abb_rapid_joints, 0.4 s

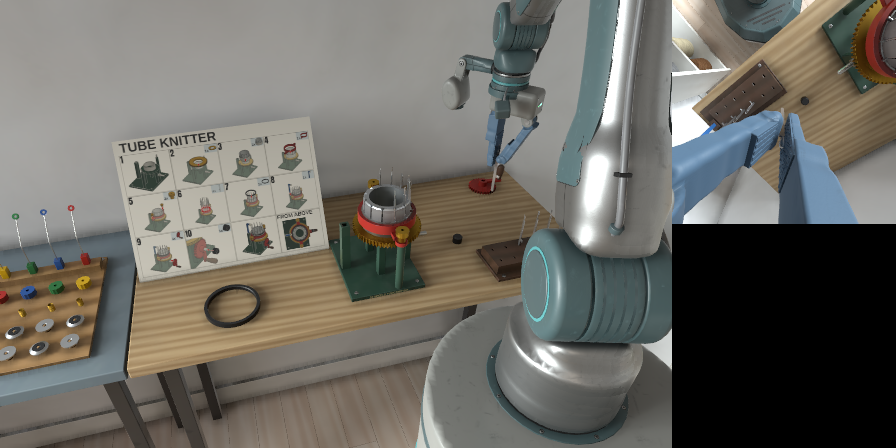R joints 1 17 116 -1 48 37, 487 -14 247, -1 -1 -100, 61 79 -1, 4. Torso joints 187. Base. Camera -370 258 727, 80 4 -60, 4 -100 -3
MoveAbsJ [1.4,16.7,115.9,-0.6,48.0,36.5], vmax, fine, tool0;
g_MoveTo 3.9;
Set_torso [187.3];
Set_base [0.0,0.0,0.0];

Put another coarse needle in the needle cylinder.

MoveAbsJ [-6.6,16.5,113.0,-0.2,52.0,-0.9], vmax, fine, tool0;
g_MoveTo 0.0;
